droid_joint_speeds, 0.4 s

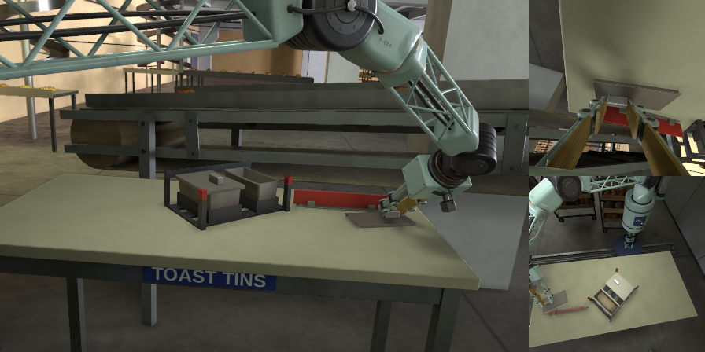R joints 59 75 49 -120 -58 70, 816 -832 40, 73 21 -65, -28 96 0, 43. Torso joints 225. Base. Camera -323 -491 423, 96 1 -27, 3 -100 6

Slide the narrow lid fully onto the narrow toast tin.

[0.00, -0.08, 0.06, 0.00, 0.01, 0.03, 0.83, 0.000, 0.000, 0.000, 0.000]
